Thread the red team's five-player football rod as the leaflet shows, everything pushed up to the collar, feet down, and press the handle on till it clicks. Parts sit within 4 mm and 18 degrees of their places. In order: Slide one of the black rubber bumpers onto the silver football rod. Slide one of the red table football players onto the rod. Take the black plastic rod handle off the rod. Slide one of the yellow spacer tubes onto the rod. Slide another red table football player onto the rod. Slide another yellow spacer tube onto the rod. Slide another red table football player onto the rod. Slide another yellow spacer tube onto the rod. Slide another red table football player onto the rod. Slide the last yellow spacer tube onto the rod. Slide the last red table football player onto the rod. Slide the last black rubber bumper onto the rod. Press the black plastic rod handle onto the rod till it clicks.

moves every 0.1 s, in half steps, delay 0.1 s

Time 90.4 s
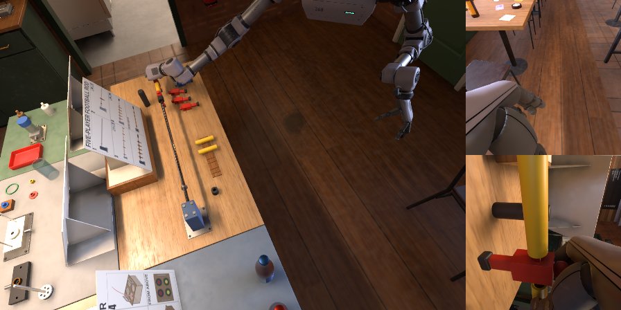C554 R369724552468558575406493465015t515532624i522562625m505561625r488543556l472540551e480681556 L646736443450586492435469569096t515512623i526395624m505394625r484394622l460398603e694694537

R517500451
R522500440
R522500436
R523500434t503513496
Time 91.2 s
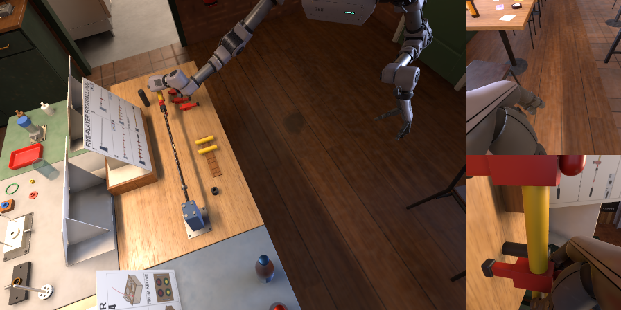C554 R377724529468557575407493465015t515532624i522562625m505561625r488543556l472540551e483682542 L647736443450586492435469569096t515512623i526395624m505394625r484394622l460398603e694694537

hold
hold
R500500500
hold
hold
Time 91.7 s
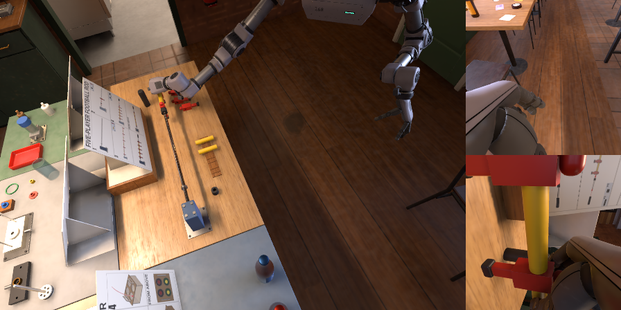C554 R378724526468558575407493465017t515530624i522562625m505561625r488543556l472540551e484681540 L646736443450586492435469569096t515512623i526395624m505394625r484394622l460398603e694694537

Rt502510497i500495499m500497499
Rt501503499i500498499m500499499
Rt500499500i500501500m500501500
hold
Ri500501500m500501500
Rt500499500i500501500m500501500
Rt500497500i500503500m500504500
Rt500493500i501506500m500508500r500499503l500499502
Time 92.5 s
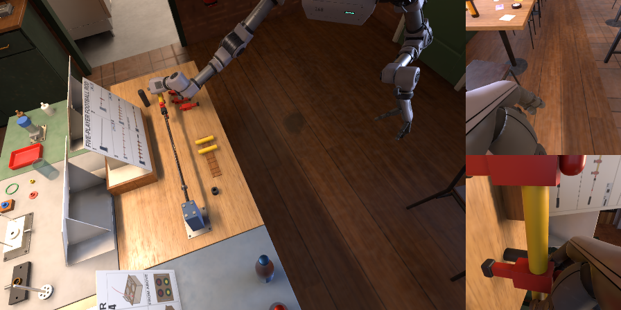C554 R378724526468558575407493465020t515529624i522564625m505563625r488543556l472540551e484681540 L646736443450586492435469569096t515512623i526395624m505394625r484394622l460398603e694694537

Rt500491500i501509500m500510500r500499505l500499504
Rr500499505l500499504
Rr500499506l500499505
Rt500499500r500499505l500499504
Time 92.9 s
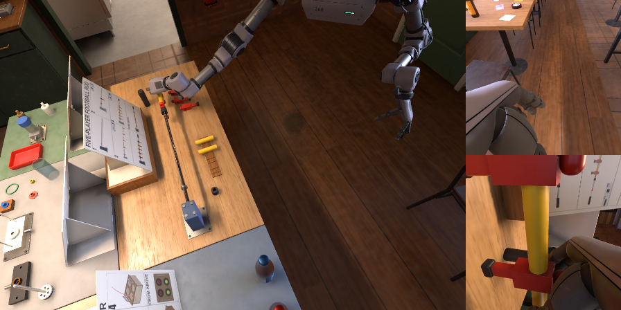C554 R378724526468558575407493465038t515520624i523573625m505573625r488541561l473539555e484681540 L646736443450586492435469569096t515512623i526395624m505394625r484394622l460398603e694694537

R500496500r500499504l500499504
R500478504
R501456508
R507442509494504503500r500500501
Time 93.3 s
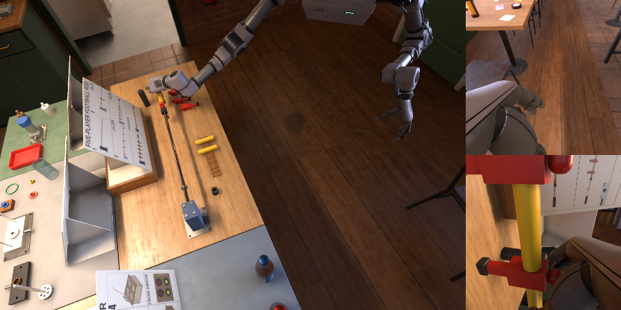C554 R378721526468558575407493465039t515520624i523573625m505574625r489540565l473538559e484682541 L647736443450586492435469569096t515512623i526395624m505394625r484394622l460398603e694694537

R516440506485512507500
R522464500479518510500
R526490497475520512500
R529502495473522513500
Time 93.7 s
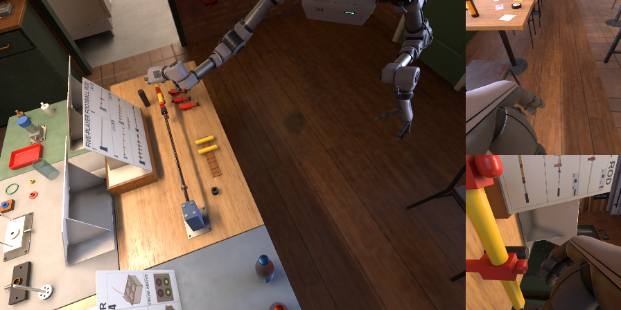C554 R382711527471565570405484475039t515520624i523573625m505574625r489540566l473538560e484684548 L646736443450586492435469569096t515512623i526395624m505394625r484394622l460398603e694694537

R529504495471524513500
R527502495471524513500
R529502495473522513500
R529504495473522513500
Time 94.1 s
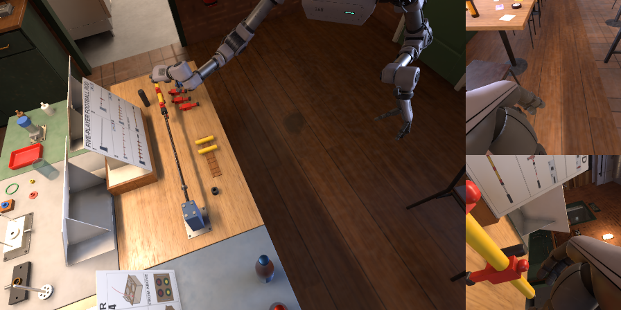C554 R389713525474577558405469499039t515520624i523573625m505574625r489540566l473538560e486687551 L646736443450586492435469569096t515512623i526395624m505394625r484394622l460398603e694694537

R529506495473522513500
R529506495473524513500
R528506497473524513500
R528508497473522513500
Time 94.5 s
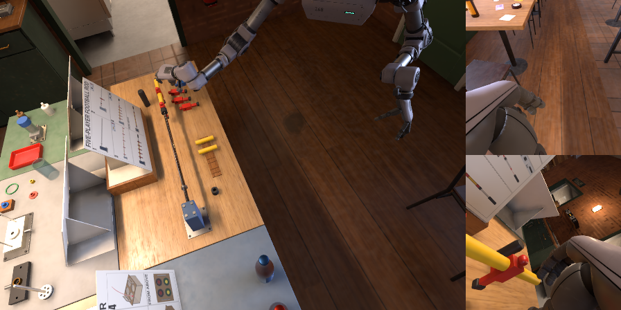C554 R394714524475585547409462519039t515520624i523573625m505574625r489540566l473538560e488689552 L646736443450586492435469569096t515512623i526395624m505394625r484394622l460398603e694694537

R531510495471522513500
R529512495473522513500
R529512495473522513500
R529514495473522513500
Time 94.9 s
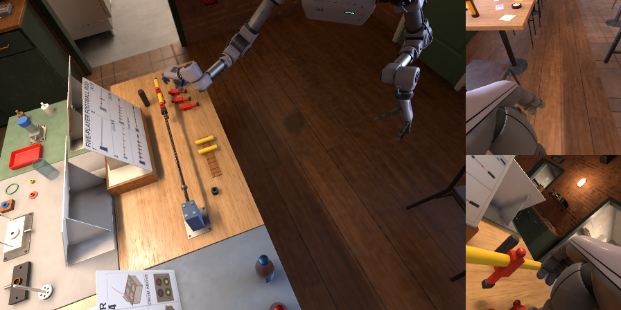C554 R402717522471591530420460545039t515520624i523573625m505574625r489540566l473538560e492692555 L646736443450586492435469569096t515512623i526395624m505394625r484394622l460398603e694694537

R530516497473522511500
R530516497471522511500
R528518497473522513500
R531520495473522513500
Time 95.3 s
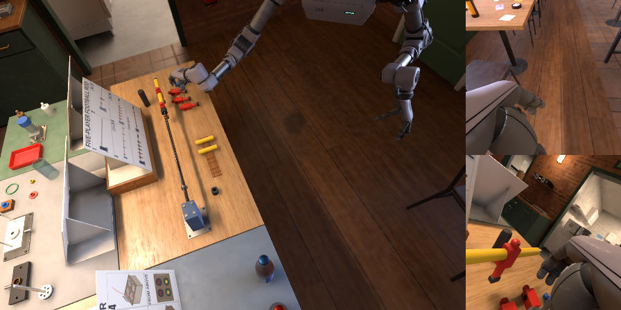C554 R408720521466593516434464566039t515520624i523573625m505574625r489540566l473538560e495695557 L646736443450586492435469569096t515512623i526395624m505394625r484394622l460398603e694694537

R533524493471522513500
R531524495473522513500
R528526497473524513500
R531526495473522513500
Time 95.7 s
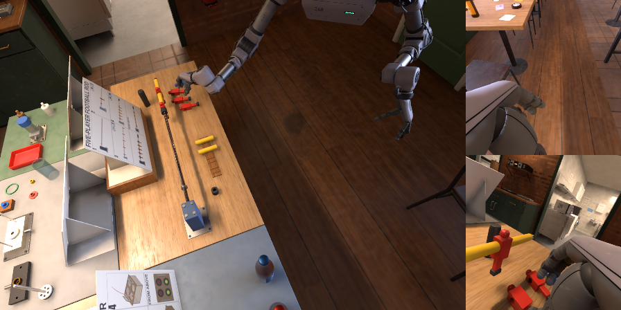C554 R414725519458591504448472581039t515520624i523573625m505574625r489540566l473538560e499698558 L646736443450586492435469569096t515512623i526395624m505394625r484394622l460398603e694694537

R531526495471522513500
R533528495471522513500
R529528495473522513500
R527530493473522511500
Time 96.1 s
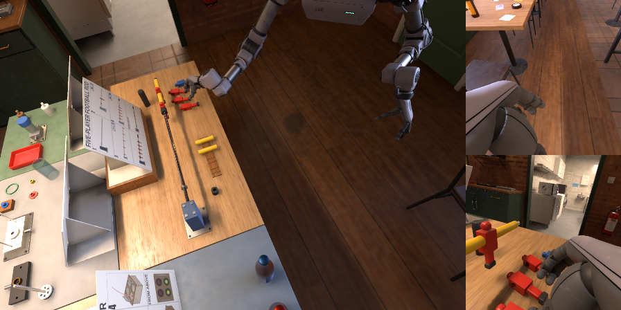C554 R421731517447585492466488593039t515520624i523573625m505574625r489540566l473538560e506702560 L646736443450586492435469569096t515512623i526395624m505394625r484394622l460398603e694694537

R521534494475520512500
R505538492483514508500
R491538493492506503500
R488522495496502502500
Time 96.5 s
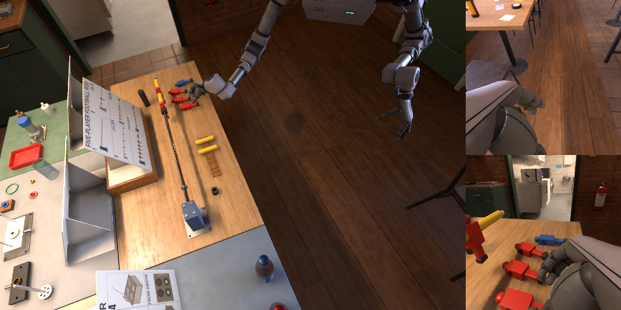C554 R422739515441580487477499597039t515520624i523573625m505574625r489540566l473538560e509703558 L647736443450586492435469569096t515512623i526395624m505394625r484394622l460398603e694694537

hold
hold
hold
R492510499
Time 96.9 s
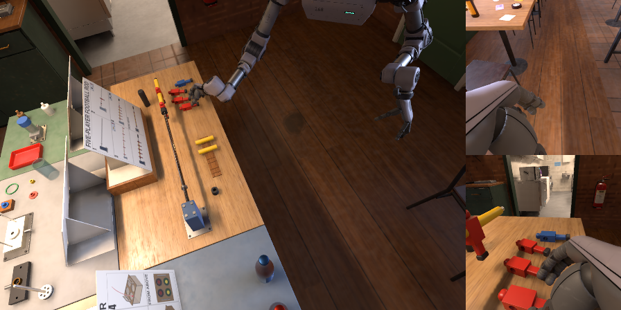C554 R421740515441579486477500597039t515520624i523573625m505574625r489540566l473538560e509703558 L647736443450586492435469569096t515512623i526395624m505394625r484394622l460398603e694694537

R486522499500498500500
R482526496
R482526496
R484522494
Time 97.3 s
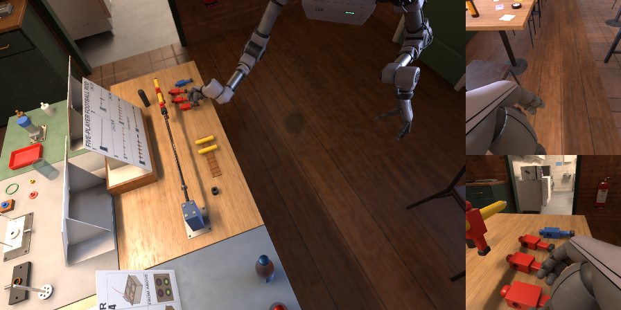C554 R418744515441579486476500597039t515520624i523573625m505574625r489540566l473538560e508703556 L647736443450586492435469569096t515512623i526395624m505394625r484394622l460398603e694694537

R488520497
R492512499
hold
R500500500m500501501
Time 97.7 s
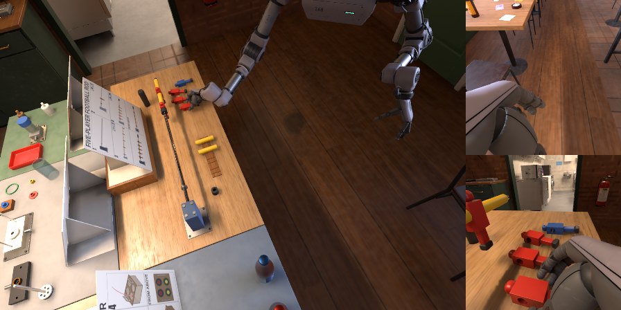C554 R416748514441579486476500597039t515520624i523573625m505573625r489540566l473538560e507702553 L646736443450586492435469569096t515512623i526395624m505394625r484394622l460398603e694694537

hold
Rt500501500i500499500m500499500
Rt500505500i500496500m500496500
Rm500495500
Rt500504500i500496500
Rt500504500i500496500m500495500
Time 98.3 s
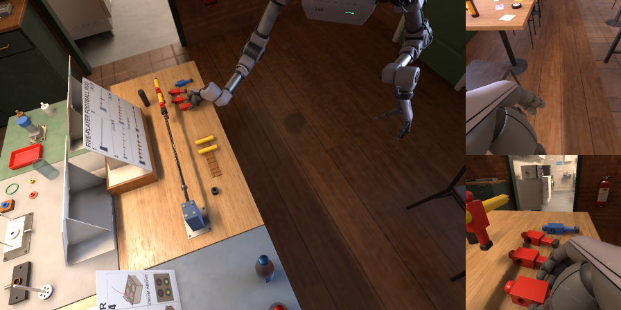C554 R416748514441579486476500597031t515524624i523570625m505570625r489540566l473538560e507702553 L646736443450586492435469569096t515512623i526395624m505394625r484394622l460398603e694694537

Ri500496500m500495500
Rt500499500i500498500m500498500
Rt501506499m500498499r500500499l500500499
Rt501513497i500496499m500496498r500500497l500500497
Rt502518495i500493498m500493497
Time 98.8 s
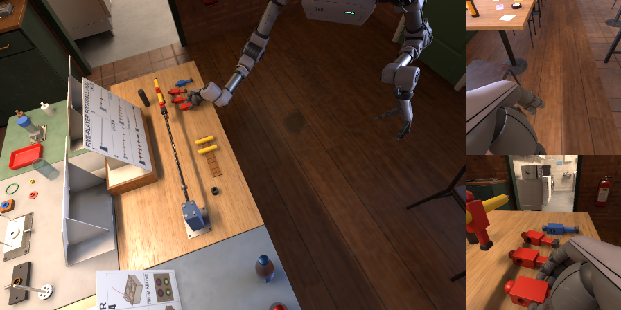C554 R416748514441579486476500597027t515526624i522567625m505568625r489540565l473538558e507702553 L646736443450586492435469569096t515512623i526395624m505394625r484394622l460398603e694694537

R502498500t501511497i500495498m500495498r500500497
R514482503i500494498m500494498r500500497l500500498
R521464510l500500498
R507450531500498502500t501512497r500500497l500500498
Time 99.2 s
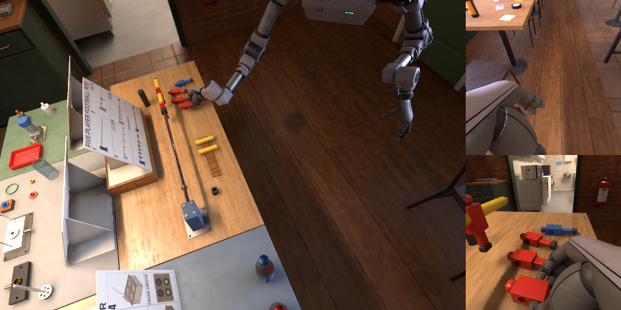C554 R419744515441579486476500597026t515527624i522567625m505567625r489540561l473538555e508703556 L647736443450586492435469569096t515512623i526395624m505394625r484394622l460398603e694694537

R487444553t501514497i499493499m500493498l500500498
R457452570500496504500t501516496i499492499m500492498r500501497l500501498
R436464574497496506500t501514497i499493499m500493498r500501497l500501498
R430468579497496506500t501511497i500494498m500494498l500501498
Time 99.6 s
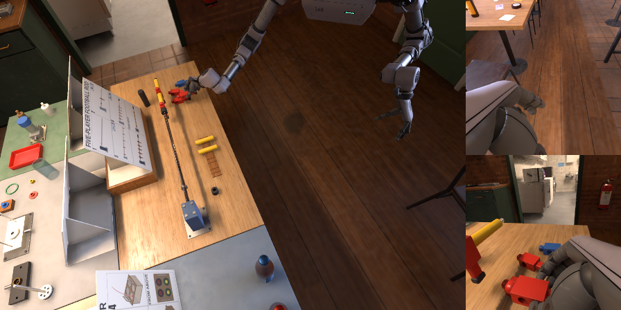C554 R413735526439578484474500597025t515527624i522567625m505567625r488541558l473538553e503700569 L646736443449586492435469569096t515512623i526395624m505394625r484394622l460398603e694694537

R428468579499496506500t501513497i500493498m500493498r500501498
R428468579499494506500t501515496l500501499
R430470577497494506500t502517496i499492498m500492497r500501499l500501499
R430470579497496506500
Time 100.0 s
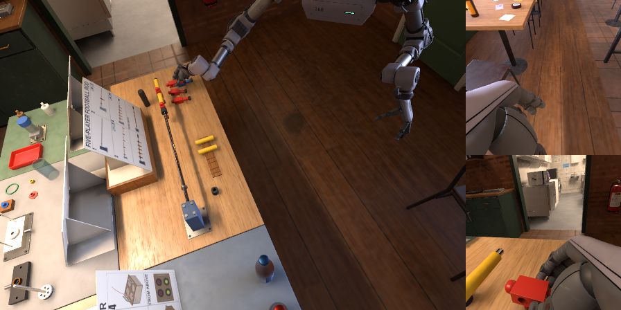C554 R397728544437575480471500596025t515527624i522567625m505567625r488542556l472540551e491688586 L646736443449586492435469569096t515512623i526395624m505394625r484394622l460398603e694694537

R430472573500496504500r500501500
R426478553500496504500
R425488531
R437498506500500502500
